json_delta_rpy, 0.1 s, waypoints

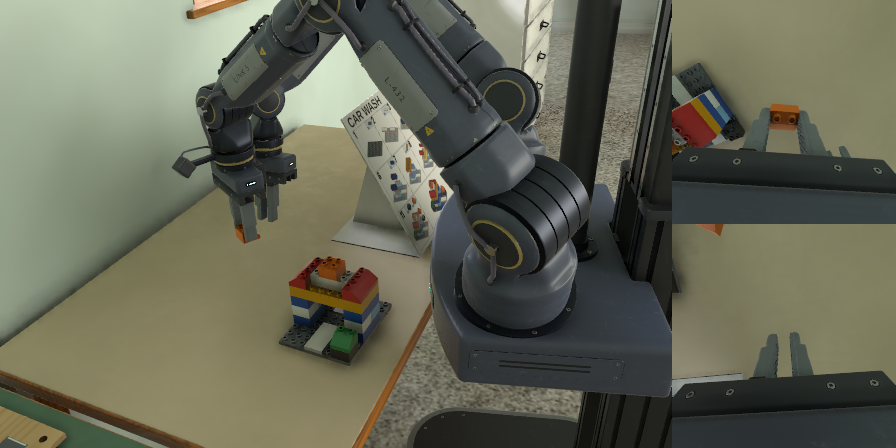R 500 -134 89, 4 16 -99, 95 -30 -1, 13. L 496 -3 131, 0 0 -100, 68 -73 0, 30. Base. Camera 141 846 639, 20 -85 -49, -98 -18 -7

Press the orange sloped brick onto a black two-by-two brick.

{"right": {"position": {"x": 2.8, "y": -3.0, "z": -7.8}, "rotation": {"roll": 0.5, "pitch": -0.6, "yaw": -0.1}}, "left": {"position": {"x": -106.3, "y": -1.1, "z": -15.1}, "rotation": {"roll": -0.1, "pitch": 0.4, "yaw": 23.6}, "grip": 0.00}, "base": {"forward": -0.4, "left": -0.1, "turn_left": 0.0}}
